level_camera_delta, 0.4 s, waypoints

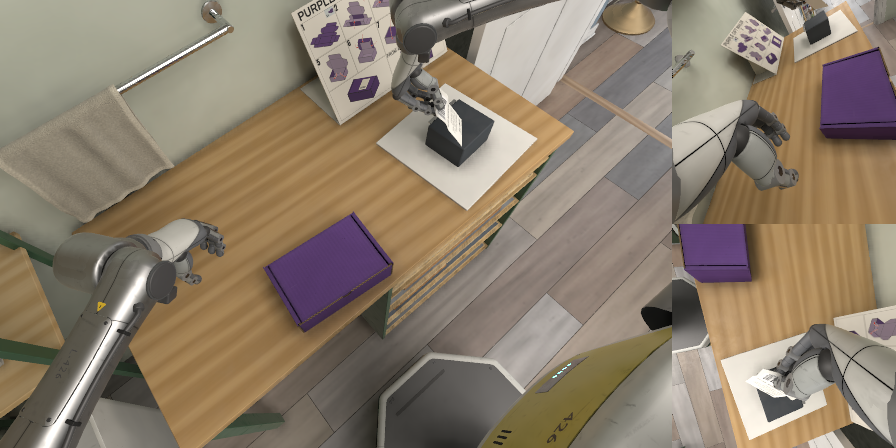R 152 611 567, 70 71 -11, -70 71 12, 0, tips 17 43 134, 25 55 135, 6 56 134, -11 52 131. L -306 653 251, -3 100 -8, -37 -9 -92, 47, tips 13 -19 134, 25 -83 136, 6 -82 136, -11 -83 132. Base. Camera 1627, -8 89 44, 100 9 0

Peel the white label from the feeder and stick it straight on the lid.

R434493417500428499500t497514494i498492496m500495498r500500500 L500500500500500500472t503484500i500513500m500513500r500513500 B500500500
